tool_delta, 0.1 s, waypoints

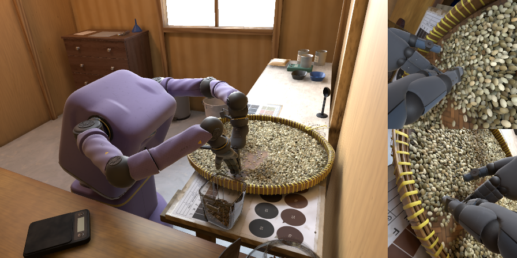R 79 609 771, 8 91 -42, 49 33 81, 23, tips 62 75 74, 26 113 100, 7 113 100. L 150 609 906, 39 90 17, 39 -33 86, 23, tips 63 -75 73, 26 -113 100, 7 -113 100. Camera 649, -2 48 88, 100 5 0

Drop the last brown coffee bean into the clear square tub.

R500500501494500502501t500500500i500504497m500500500 L501499502506501498502t500500500i500495497m500500500
